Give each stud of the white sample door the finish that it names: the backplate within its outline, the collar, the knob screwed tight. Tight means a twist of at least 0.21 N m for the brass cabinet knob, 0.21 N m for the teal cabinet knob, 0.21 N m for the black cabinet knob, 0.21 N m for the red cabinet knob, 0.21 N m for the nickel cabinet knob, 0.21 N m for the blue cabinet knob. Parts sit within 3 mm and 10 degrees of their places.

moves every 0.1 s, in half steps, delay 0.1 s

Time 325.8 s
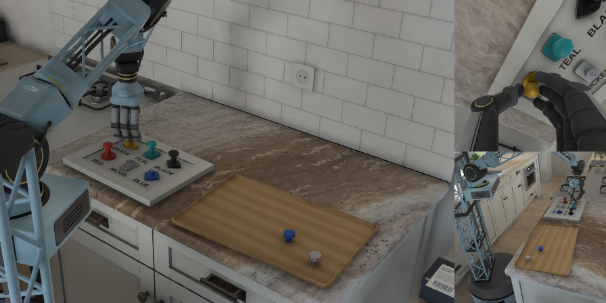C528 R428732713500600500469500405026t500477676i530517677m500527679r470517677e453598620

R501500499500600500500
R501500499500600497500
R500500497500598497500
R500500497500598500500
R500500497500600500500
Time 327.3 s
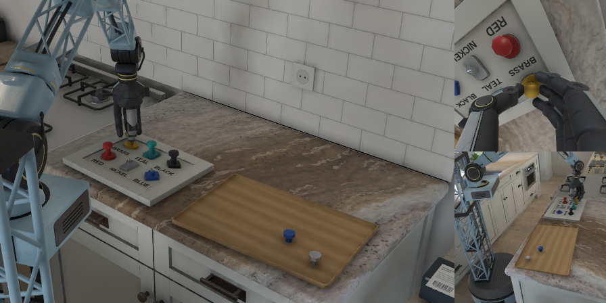C528 R428732712499600500489500599026t500477676i530517677m500527679r470516677e419586627

R500500500500606497500
R500500500499604499500
R501500501500604500500
R501500501500604500500
R501500501500604497500
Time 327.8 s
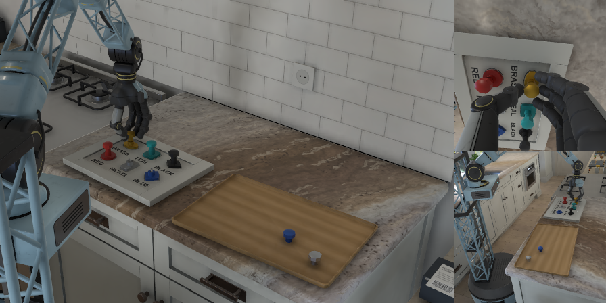C528 R427732712499600500574500568026t500477676i530517677m500527679r470516677e406586629

R501500501499604499500
R501500501500604500500
R503500500500604500500
R503500500501604499500
R503500500499604499500
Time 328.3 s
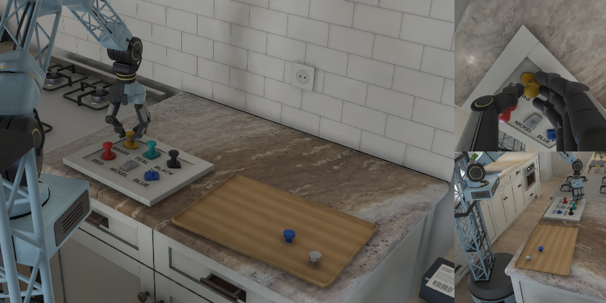C528 R427732713499600500598501482026t500477676i530517677m500527679r470516677e394589631

R503500500499602499500
R503500500500600500500
R503500500501600499500
R504500499501600499500
R501500499500600500500
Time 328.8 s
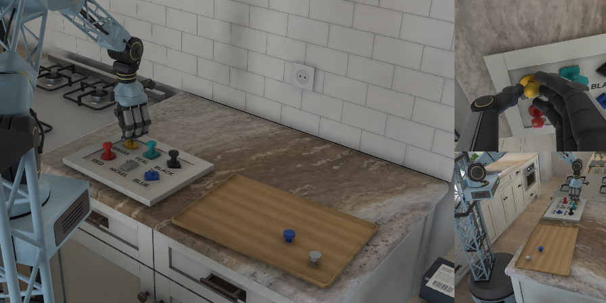C528 R428732713500600500546500411026t500477676i530517677m500527679r470516677e383594633

R501500499500600500500t500509497m500489497
R503500497500596500500
R501500499500590497500
R501500499499572499500
R501500499500548500500
